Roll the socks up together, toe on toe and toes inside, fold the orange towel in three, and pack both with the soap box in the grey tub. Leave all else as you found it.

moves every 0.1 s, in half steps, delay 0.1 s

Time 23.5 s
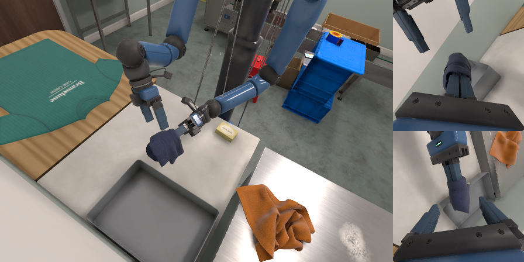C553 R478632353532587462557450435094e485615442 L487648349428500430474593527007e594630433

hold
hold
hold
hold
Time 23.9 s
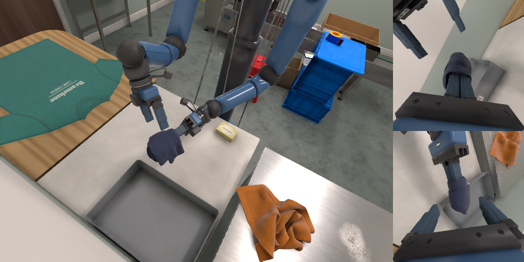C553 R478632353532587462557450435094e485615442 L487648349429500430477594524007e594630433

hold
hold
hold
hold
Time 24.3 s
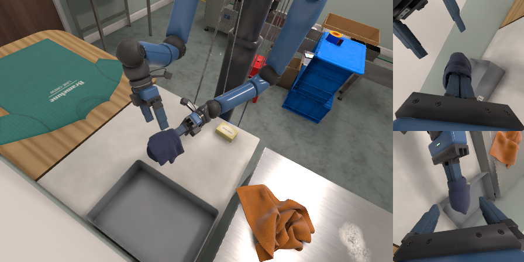C553 R478632353532587462557450435094e485615442 L487648349429500430477594524007e594630433

hold
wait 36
R507514492500498500500
R513532485500496500500
R518546478500494500500
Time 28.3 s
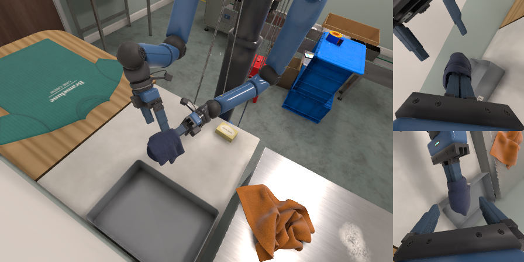C553 R479636351533587463558450435094e486615442 L487648349429500430477594524007e594630433

R521554475500492500500
R522554477
R520548479498498500500
R518542482
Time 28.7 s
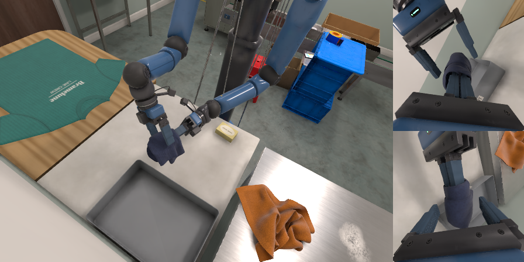C553 R484648346535587464560450438094e488615441 L488648349429500430477594524007e594630433

R515534486
R509518494500500500500
hold
hold
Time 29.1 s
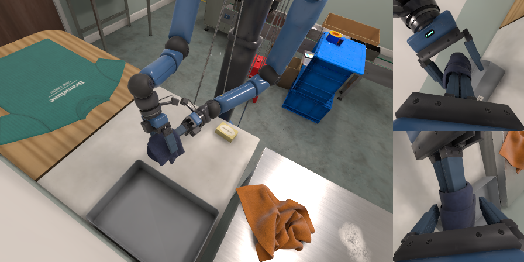C553 R486653344535587464561450438094e489615440 L488648349429500430477594524007e594630433

R498500500500500500460
R500500500500500500460
R500498500500500500460
hold
R500498500500500500460
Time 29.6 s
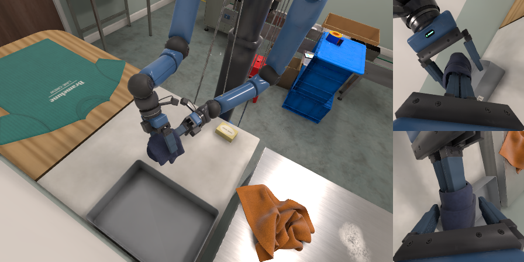C553 R486653344535587464561450438077e489615440 L488648349429500430477594524007e594630433

R500500500500500500460
R500500500500500500490
R500500500500500500490
R500498500500500500490
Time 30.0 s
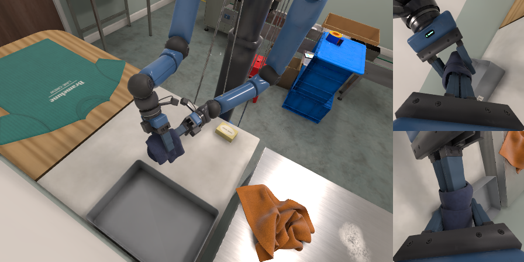C553 R486653344535587464561450438045e489615440 L487648349429500430477594524007e594630433

R500500502500500500490
R501500504500500500490
R501502504500500500490
R501500504500500500490
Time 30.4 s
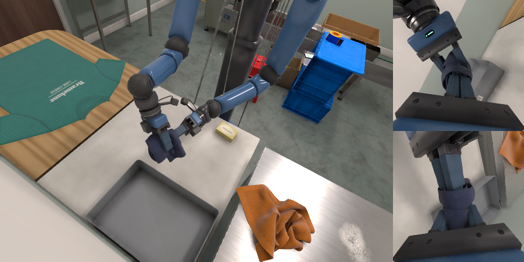C553 R486652343535586463560450438037e489615440 L488649349429500430477594524007e595630433

R501500504502498500490
hold
hold
R503502503500500500490
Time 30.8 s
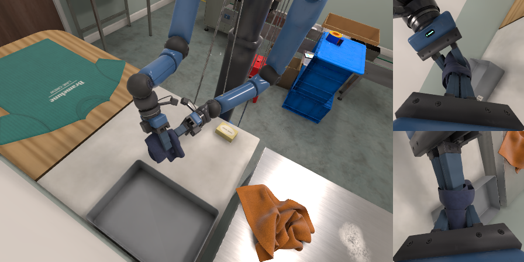C553 R485652343535586464560450438030e488614440 L488649350429500430477594524007e595630433

R503502503500500500490
R503502505502498502490
R503502505502498502490
R505502505502500500490
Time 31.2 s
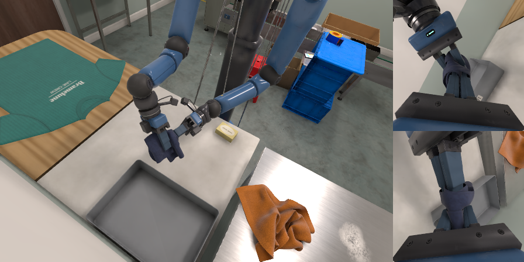C553 R485652343535586463561449439023e489615440 L488649350429500430476594524007e595630433

R503502505502500500490
R503502505502498502490
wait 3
L497496497498500498510
L497496497498500498506
hold
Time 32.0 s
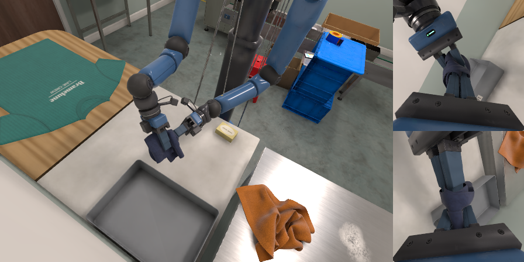C553 R485652343535586463560449439022e489615440 L488649350429500430476594525007e595630434

hold
hold
L497496495
hold
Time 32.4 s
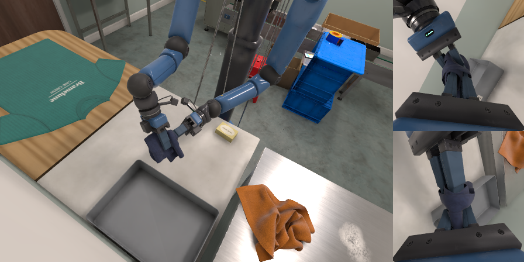C553 R485652343535586463561449438021e489615440 L488649350429501430477594524013e595630433

hold
L500496498
L512496510
R503502505502500500490 L526496525500502500500
L542496544500504500500
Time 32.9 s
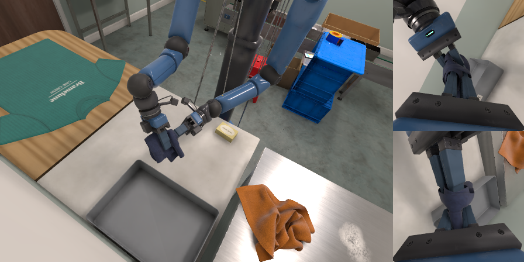C553 R486653344535586464561450438019e489615440 L490649351428500430477594524013e598630436

L555498555
L550498550500502500500
L535498537500504498500
L516500519
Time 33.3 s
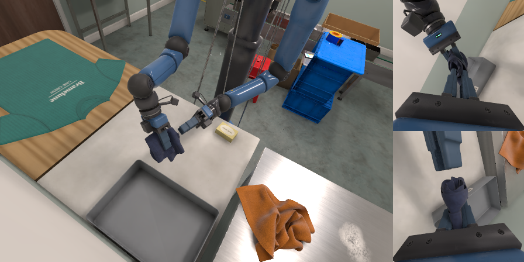C553 R486653344535587464560450438019e489615440 L500648362427501432478594525013e610629443

hold
hold
hold
hold
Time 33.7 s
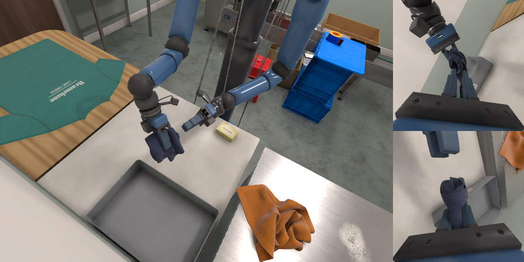C553 R486653344535587464560450438019e489615440 L501649363426501433479595525013e611629443

L502498502
hold
R500500500
hold
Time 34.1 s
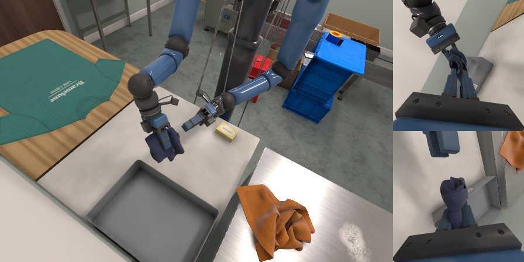C553 R486653344535587464560450438019e489615440 L502648363426501433479595525013e611629444

hold
hold
R482500502500510500500 L505496495515496513506
R462504504502522500500 L510490488531494530516
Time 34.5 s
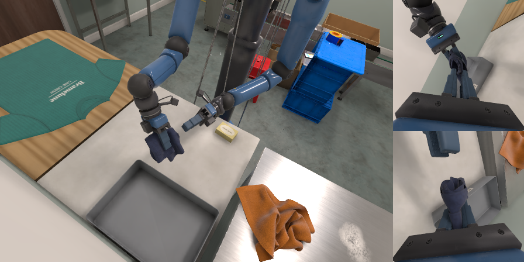C553 R484653344534587463559450436019e488615441 L502648363427502432475592529013e611629444

R444506506502532500500 L515488482544490544500
R428508508502540502500 L521488475552486552525
R414510511502548502500 L525488472556484557500
R408510512502552502500 L524490470556484559519
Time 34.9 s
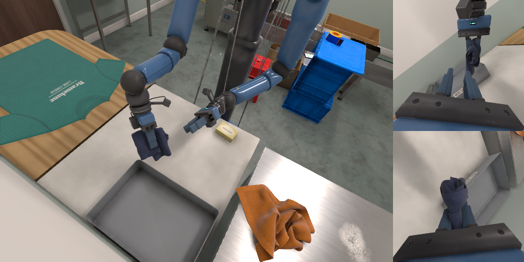C553 R469655346522587456537451421019e486617445 L506645357433502426441559555038e611629444

R408510512504552501500 L524494470556482559500
R408510512504554499500 L528494467554480560507
R407512514502554500500 L528496467550478561500
R407516516502552502500 L528498467550476561504
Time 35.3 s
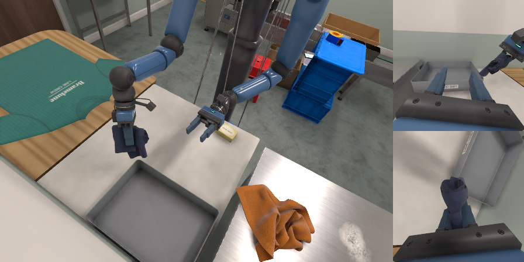C553 R448657349503588453502453412018e482617447 L512644350443506418418500557053e610629444

R411532524504552501500 L530500467548474561500
R415552531504550501500 L531500465546474562500
R424566537502544502500 L533500464546472562500
R435574539502536502500 L533502464544468562500
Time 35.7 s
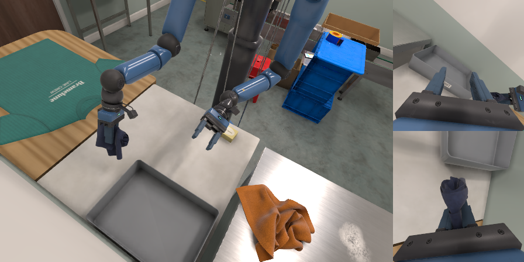C553 R429668355486589458470455416018e479617449 L519644342455514412423443530057e608629443

R446574532502530502500 L535504462542464562500
R453566519500524500500 L535506462540462561500
R462552496500516500500 L535510464537456557500
R473538477 L537516463539452555500
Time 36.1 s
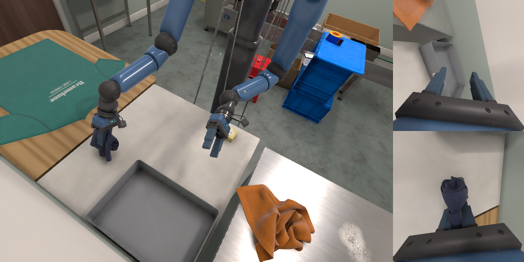C553 R418683359478590461456456422018e475615447 L527646334473527407457411487057e603630440

R479530470 L537520463538446551500
R483526471500502500540 L537522465537442545500
R492514483500502500540 L538524469536438541500
R499502496500500500540 L537528471532432536500
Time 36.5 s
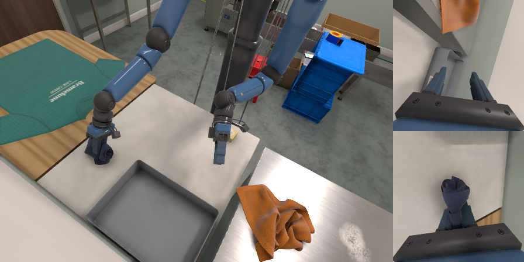C553 R414688354478590462455456422018e469606438 L535651326500548412505412452057e593630431

R500498500500500500540 L538528475531428530500
R500498500500502498540 L538526477532428524500
R500500500500502498540 L536526480532426515500
R498500502500500500527 L535524482532426505500
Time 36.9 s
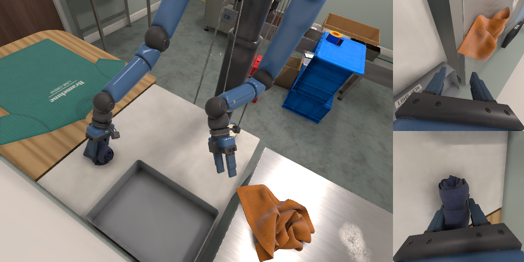C553 R414688354478590462454456423062e469606437 L543658320533570437549430449057e578626415

R480490513 L528518488528438498500
R464476524 L521512493523456493500
R469450535 L512504499513476495500
R485430542
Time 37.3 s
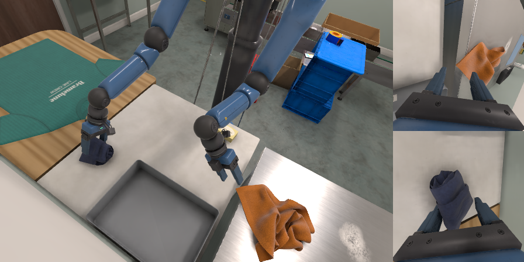C553 R409683358478590462455456422075e469609443 L548661318554577464564436458057e568618400

R497420544
R509422539 L500498502
R509438531
R506456519
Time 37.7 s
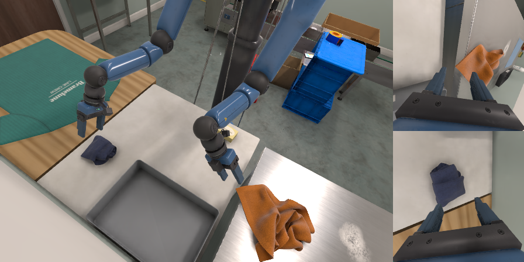C553 R409666367478590462455455423075e473616451 L548661319553577465564436458057e568618400

R504478509
R500494502
hold
hold
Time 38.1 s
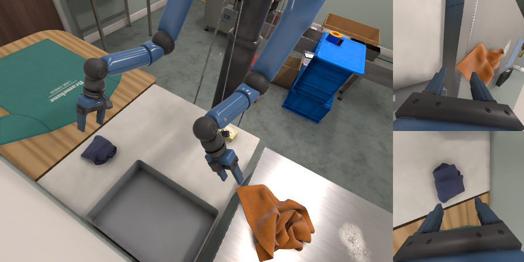C553 R410664368478590462455456423075e473617452 L548661318553577464564436458057e568618400

hold
hold
hold
hold
L505518497500500500492
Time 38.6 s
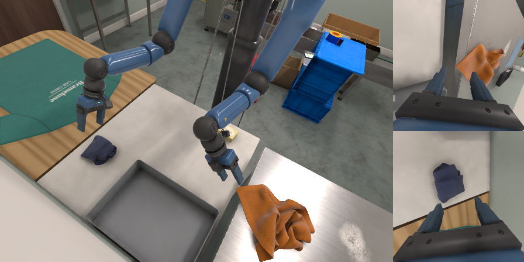C553 R410664368478590462455456422075e473617452 L548661318553577464564436458057e568618400

L513538493500500500484
L516544490
L520540487500502500500
L525526484
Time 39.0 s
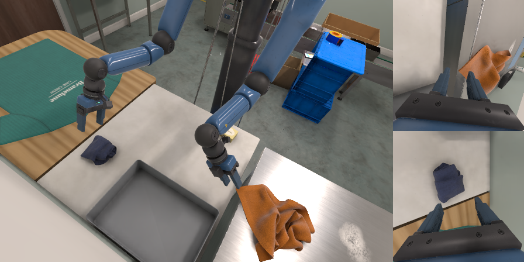C553 R410663368478590462455456422075e473617452 L551670316553577464564436458041e569618400

L529510483
L531500481
L529496483500500500460
L518494490
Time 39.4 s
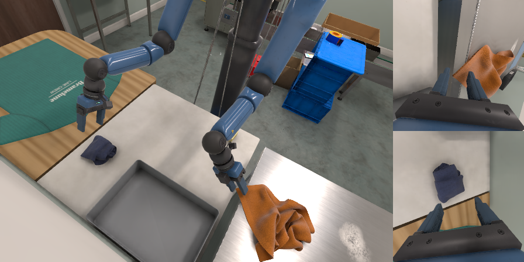C553 R410663368478590462455456422075e473617452 L558671312553577464564436457041e572619398

L503494497
L500494500
L500494500
L500496500
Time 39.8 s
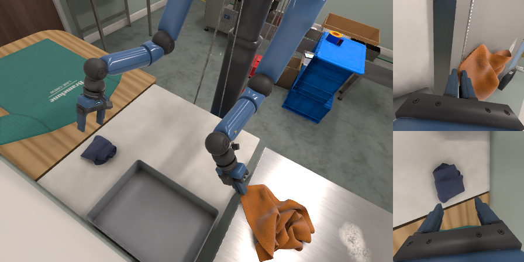C553 R410664368478590462455456422075e473617452 L558670311553577464564436457003e572619398

hold
hold
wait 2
R502494502498492502500 L498470502498504498500
R507488503497484505500 L497438503495506497500
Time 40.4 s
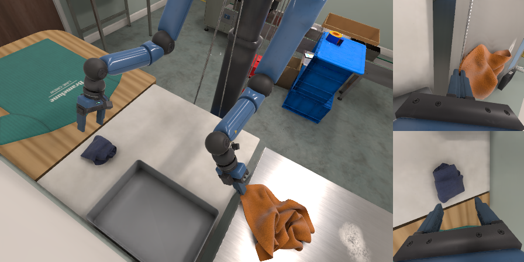C553 R410663368478590462456456422075e474617452 L558669311553576464563436457003e572619399

R511482506496476509500 L497416503490508494500
R516478507494470511500 L497400503490510492500
R518474506492464512500 L497394505490510492500
R520472506491460514500 L495392503490510492500
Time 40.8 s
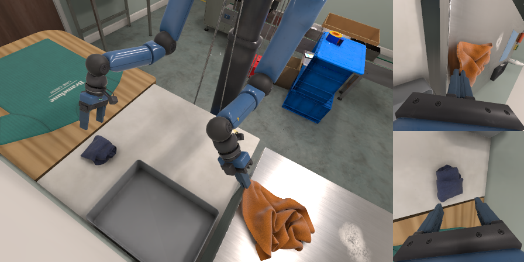C553 R413659369480587454476450417075e476620457 L557649312553572455558430457003e573620402

R520470506491458514500 L492392502488512492500
R520472506491458514500 L492392502489516494500
R520472508491458514500 L493392504489518494500
R522472507491458514500 L491392504487522497500
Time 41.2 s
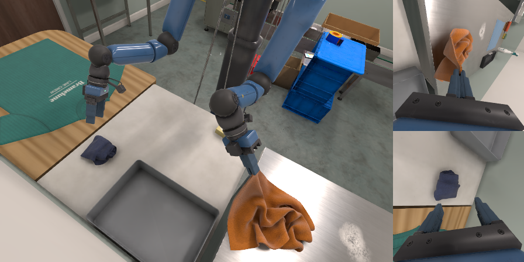C553 R417653370487581443509444418075e478622462 L555625313550565443550425457003e571620402

R522470507491458514500 L487394505487526499500
R523470509493458514500 L485394505487530499500
R522470507493458514500 L483394506485536499500
R522472507491458514500 L479394507484540501500
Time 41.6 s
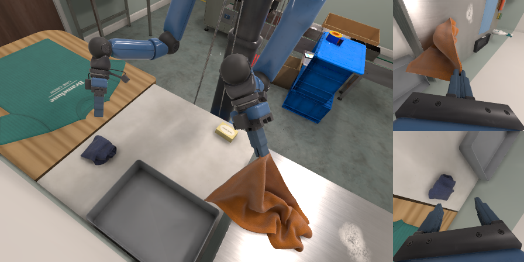C553 R422646372498576435541442430075e478623464 L552601314536559428540420455003e569619402

R523472509491458514500 L477392507484542503500
R523470511491458514500 L477392509484544503500
R523470509489460515500 L476394511486544503500
R524472509489462515500 L474394512486544503500
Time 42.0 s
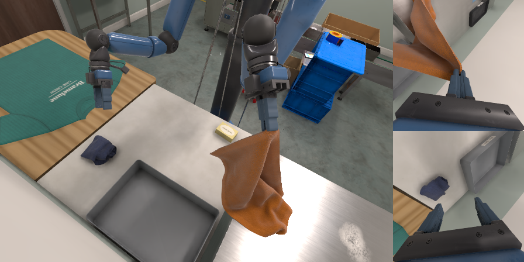C553 R427640374511572432567444452075e477623465 L547577316508550414527416454003e567616396

R528474508487466513500 L470398513485550505500
R528476506484470512500 L466406514487554505500
R528478506482474512500 L463424516489554506500
R528480504482476510500 L459442519492554508500
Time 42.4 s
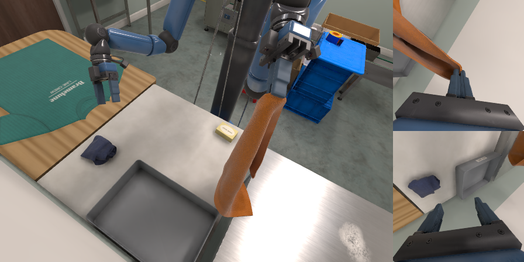C553 R433634376522566428582448477075e478624467 L540555319473541413512412455003e566608384

R529480504480478511500 L453462520495556507500
R532478505480478511500 L451480521497558507500
R532478505479480509500 L449494521499558506500
R531480503477480509500 L450502523499556506500
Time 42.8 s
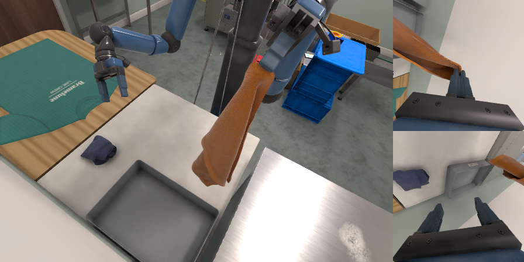C553 R440629377529557423588453499075e481625470 L530548324437535431497410457003e573605377

R531480503477478509500 L448504524501556506500
R532480505477478509500 L450506523503556505500
R530480508477480509500 L455506520503552505500
R530480508477480509500 L459506519501548504500
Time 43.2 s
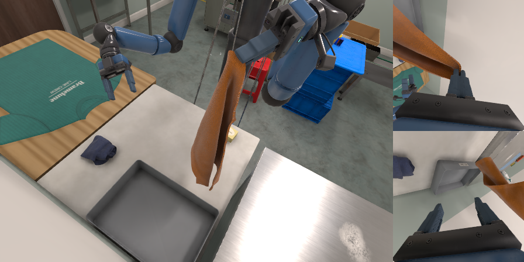C553 R447625378538546420590462521075e483626472 L518548329413532464483410461003e578605375

R532480505479480509500 L463504516500544502500
R532480505479480509500 L467504516502540502500
R532480507477478509500 L469504515500538502500
R532480507477478509500 L469504515500538500500
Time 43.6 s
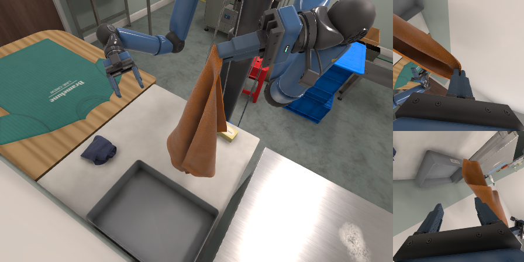C553 R454621379548535420587474541075e485627473 L510549333405531495473410467003e577601371

R532478507477480509500 L467504516500538500500
R532480507477480509500 L469504515500538500500
R532480507479480509500 L470504515500538500500
R528482508481482508496 L474504514500536498500
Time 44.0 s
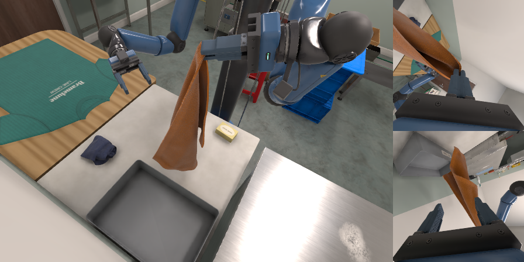C553 R461616380558526423581489558075e486627474 L503550337408530523464409477003e573595368

R524486507483484508500 L480502511500528498500
R517490504489488505500 L486502509500520500500
R509494502495494503500 L493500506
hold
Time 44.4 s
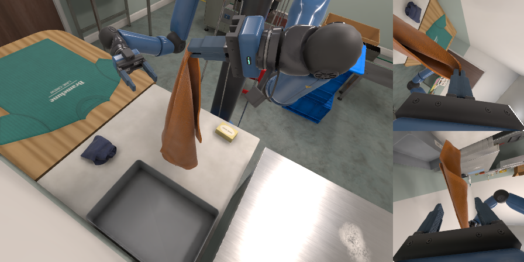C553 R466614381565521427575499566071e486627473 L499551339414531541460410484003e570591366

hold
hold
hold
hold
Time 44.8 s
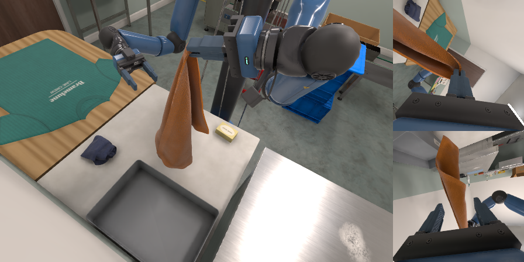C553 R466613381565521427575500567071e486627473 L499551339414531540460410484003e570591366

L500500500500502500500
hold
hold
hold
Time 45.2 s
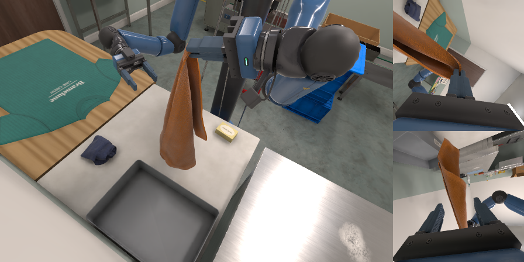C553 R466613381565521427575500567071e486627473 L499551339414531541460410484003e570591365

hold
hold
hold
hold
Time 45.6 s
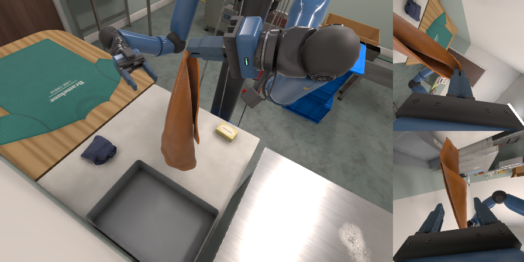C553 R466613381565521427575500567071e486627473 L499551339414531541460410484003e570591365

hold
hold
hold
hold
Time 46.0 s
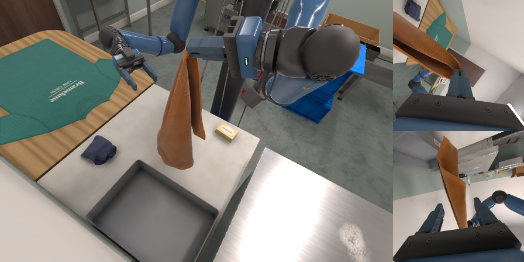C553 R466613381565521427575500567071e486627473 L499551339414531541460410484003e570591365

hold
hold
hold
hold
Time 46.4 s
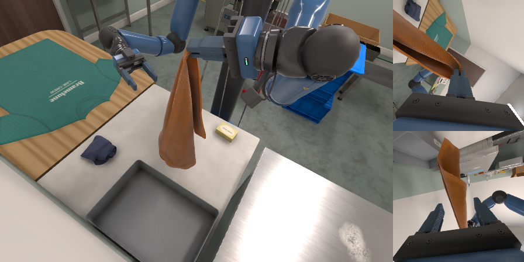C553 R466613381565521427575500567071e486627473 L499551339414531541460410484003e570591365

hold
hold
hold
hold
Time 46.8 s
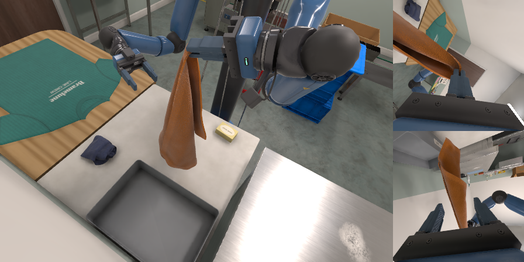C553 R466613381565521427575500567071e486627473 L499551339414531541460410484003e570591365

hold
hold
hold
hold
